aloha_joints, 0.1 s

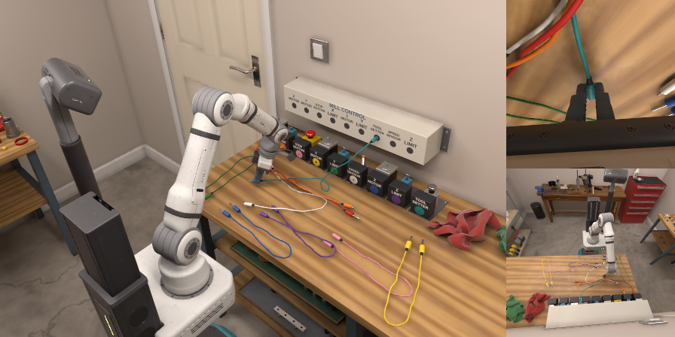R joints -8 31 105 22 57 -135, 523 137 30, -23 28 -93, -77 -63 0, 11. Torso joints 382. Base. Camera -434 -910 1110, 54 60 -59, 69 -71 -9
[-0.142, 0.534, 1.840, 0.380, 1.003, -2.358, 0.10, 0.382, 0.000, 0.000, 0.000]

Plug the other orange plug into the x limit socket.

[-0.169, 0.486, 1.925, 0.374, 0.988, -2.404, 0.00, 0.382, 0.000, 0.000, 0.000]
